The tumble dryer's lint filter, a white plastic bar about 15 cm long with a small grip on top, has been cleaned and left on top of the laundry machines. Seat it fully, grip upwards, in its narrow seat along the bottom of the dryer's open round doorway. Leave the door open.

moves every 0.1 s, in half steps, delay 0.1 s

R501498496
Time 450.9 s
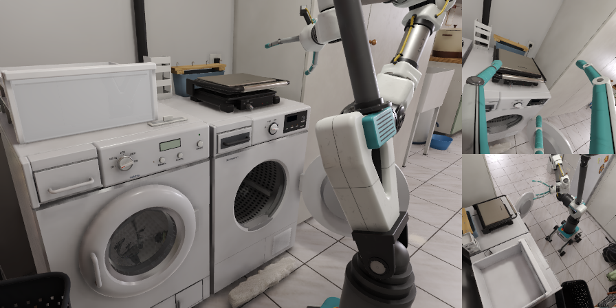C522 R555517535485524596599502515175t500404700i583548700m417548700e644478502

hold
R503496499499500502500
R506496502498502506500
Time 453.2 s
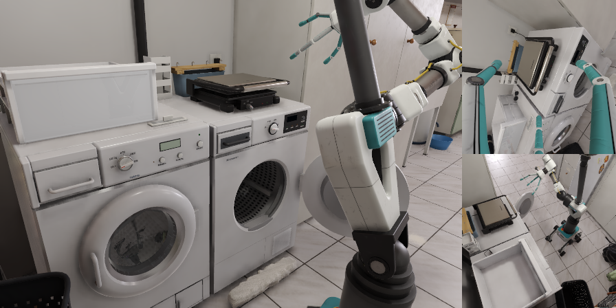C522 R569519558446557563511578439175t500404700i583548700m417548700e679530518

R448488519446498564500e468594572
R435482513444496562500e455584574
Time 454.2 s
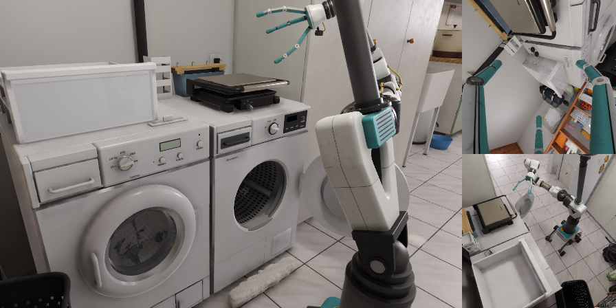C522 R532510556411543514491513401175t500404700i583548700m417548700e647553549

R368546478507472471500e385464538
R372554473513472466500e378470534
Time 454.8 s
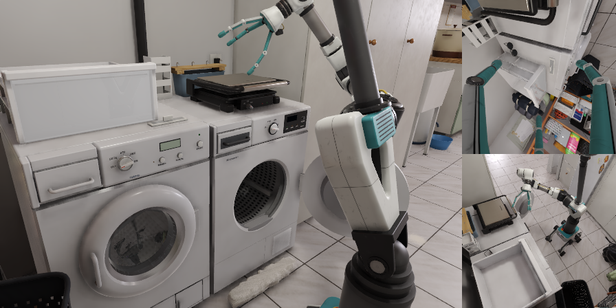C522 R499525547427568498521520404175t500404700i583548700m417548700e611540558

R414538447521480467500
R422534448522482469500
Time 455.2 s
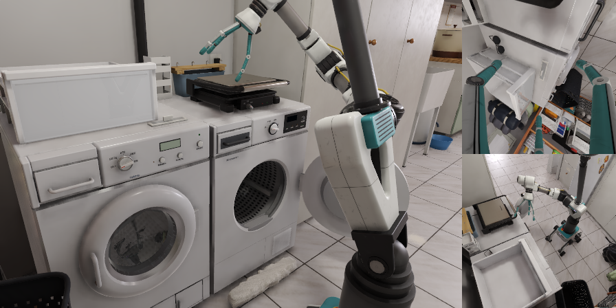C522 R486532539441581500537526411175t500404700i583548700m417548700e592533555

R449522456521486473500e424462475
R457518459520488477500e435464475
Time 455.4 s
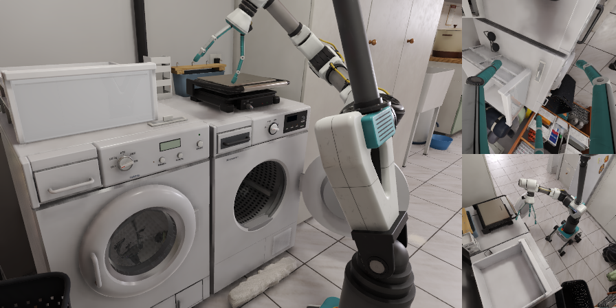C522 R483534536446584502542528414175t500404700i583548700m417548700e589530554

R464516463519490479500
R471510467518492483500
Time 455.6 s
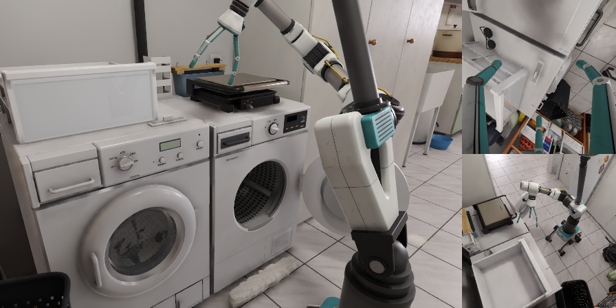C522 R479536533452588505547530417175t500404700i583548700m417548700e582527552

R476510471516494484500
R478510478513494487500
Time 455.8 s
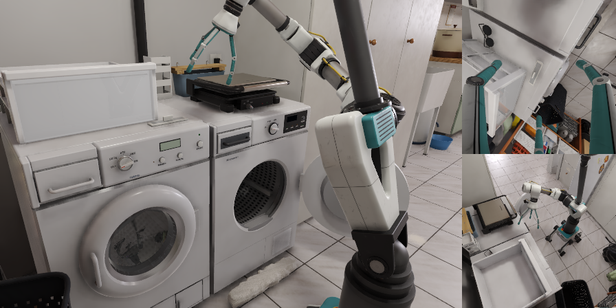C522 R477537530457590509550532420175t500404700i583548700m417548700e578524549

R485506482510496489500
R490502484
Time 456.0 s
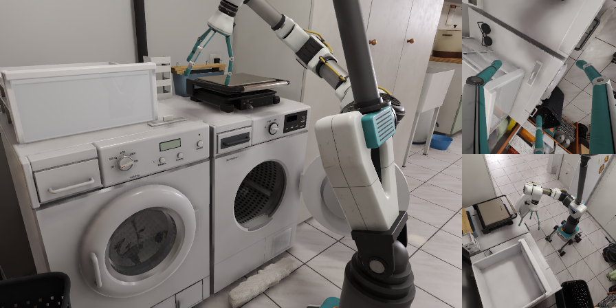C522 R475539529461591512553533422175t500404700i583548700m417548700e573521547

R495500488506498496500
hold
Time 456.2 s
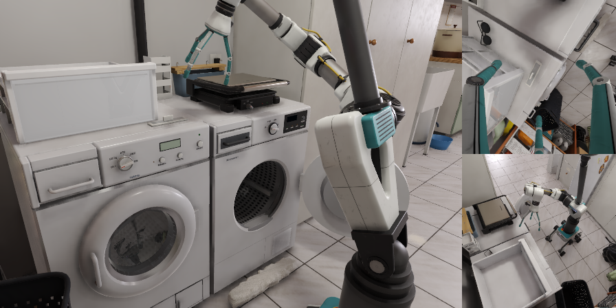C522 R475539528462592513554533423175t500404700i583548700m417548700e572521546

R497498495
hold
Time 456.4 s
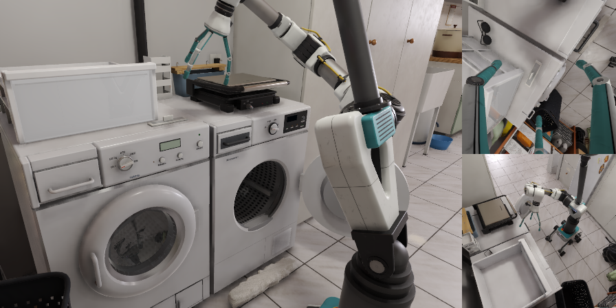C522 R475539528463592514555533423175t500404700i583548700m417548700e571520546

hold
hold
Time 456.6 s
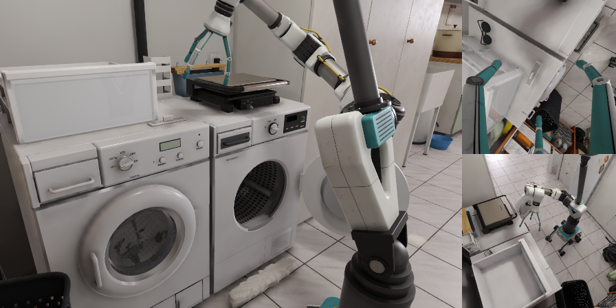C522 R474539528463592514555534423175t500404700i583548700m417548700e571520546

hold
hold
R501496496
R502494494
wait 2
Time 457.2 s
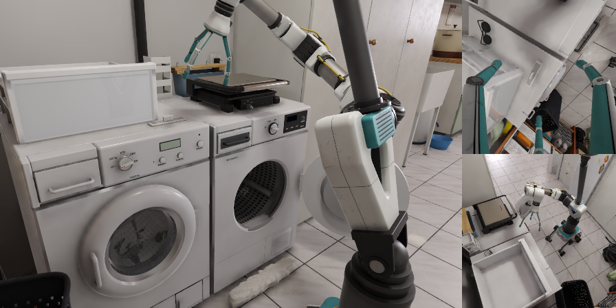C522 R474539528463592514555533423175t500404700i583548700m417548700e571520545

hold
R497502497
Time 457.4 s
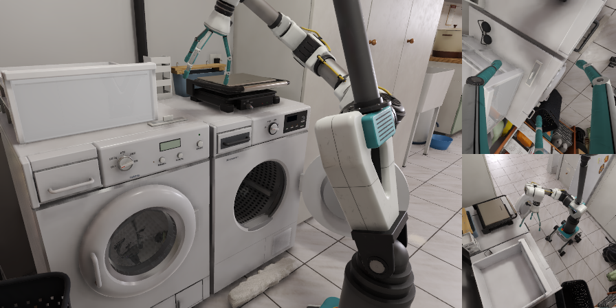C522 R474539528463592514555534423175t500404700i583548700m417548700e571520545

R474520496t500506500i495497500m505497500
R449540494t500512500i490494500m510494500
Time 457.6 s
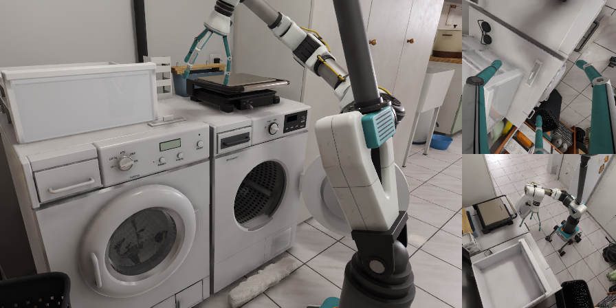C522 R474540527463592513555534423175t500406700i582547700m418547700e570520545

R428558496501502498500t500512500i490494500m510494500
R420566495t500511500i491495500m509495500
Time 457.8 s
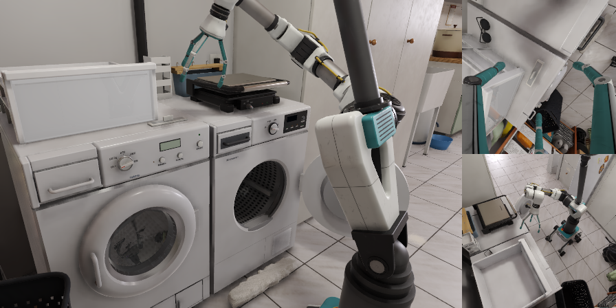C522 R468545527463592513555533423156t500416700i573542700m427542700e566522544

R418570494t500511500i490495500m510495500
R422572494t500511500i491495500m509495500
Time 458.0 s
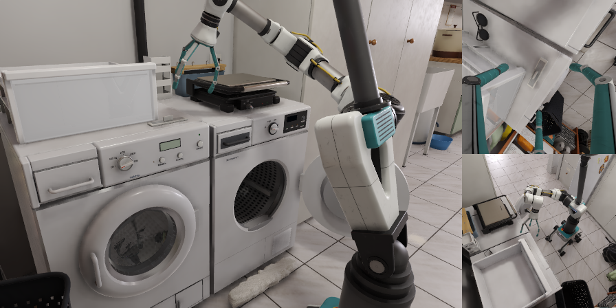C522 R462549527464592514554533423146t500421700i569540700m431540700e564523544

R432574497t500511500i491494500m509495500
R444570499t500511500i491494500m509494500
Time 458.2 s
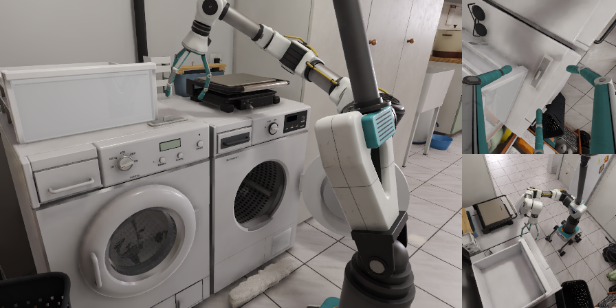C522 R454557527464592514554533423128t500431700i561535700m439536700e557527542

R456564499t500511500i490495500m509494500
R469556498t500511500i490495500m510494500
